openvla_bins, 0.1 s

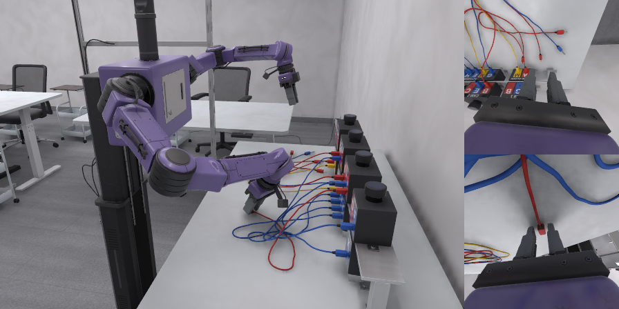R 63 171 1124, -32 70 64, -72 26 -64, 26. L 259 -224 1465, 27 93 23, 44 -33 83, 26. Base. Camera 1446, -1 -93 -37

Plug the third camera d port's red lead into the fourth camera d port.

128 128 128 128 128 128 15 128 128 128 128 128 128 72 128 128 128
